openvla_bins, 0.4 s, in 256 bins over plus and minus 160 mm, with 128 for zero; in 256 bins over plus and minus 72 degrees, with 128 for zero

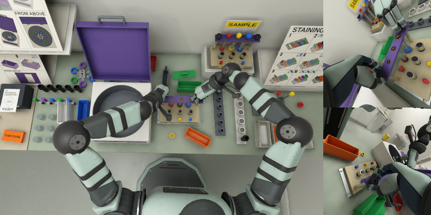R 174 -40 934, -1 25 97, -91 39 -11, 20, tips 14 23 104, 21 55 106, 5 55 105, -8 35 48. L 6 -42 933, -1 26 97, -44 87 -23, 20, tips 12 -23 104, 21 -54 105, 6 -56 105, -8 -36 47. Base. Camera 1036, 0 -25 -97

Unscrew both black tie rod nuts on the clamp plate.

128 129 129 128 108 51 15 128 128 128 128 128 128 128 128 128 128 128 128 128 128 128 129 108 51 15 128 128 128 128 128 128 128 128 128 128 128 128 128 128 128
